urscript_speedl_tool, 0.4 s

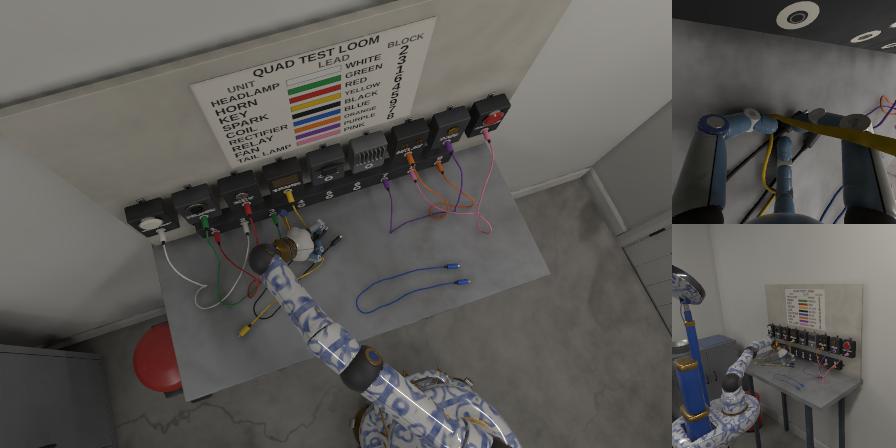R -56 1215 376, 44 76 47, 89 -32 -32, 19, tips 0 -17 132, 15 9 133, -16 10 133. Base. Camera 1225, 0 95 32, 100 0 0

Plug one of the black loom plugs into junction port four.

speedl(in_tool([0.000, 0.000, 0.000, 0.00, 0.00, 0.00]), a=5)
rq_move(244)
set_thumb([0.000, 0.013, 0.000])
set_index([-0.015, -0.006, -0.001])
set_middle([0.012, -0.006, -0.001])
set_base([0.000, 0.000, 0.000])
